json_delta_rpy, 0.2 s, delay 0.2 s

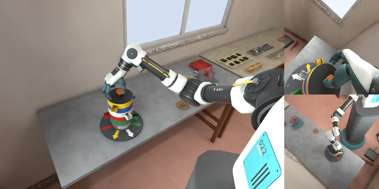R 512 -409 246, 0 -1 -100, 73 68 0, 56, tips 15 5 124, 23 76 125, 6 76 125, -10 40 66, -21 39 59. Base. Camera 254 218 790, 15 -76 -63, -97 -22 3

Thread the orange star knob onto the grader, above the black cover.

{"arm": {"position": {"x": 7.0, "y": -12.0, "z": -0.3}, "grip": 0.46, "thumb": {"thumb_x": -0.5, "thumb_y": 4.0, "thumb_z": 0.0}}, "base": {"forward": 0.1, "left": 0.2, "turn_left": 0.0}}
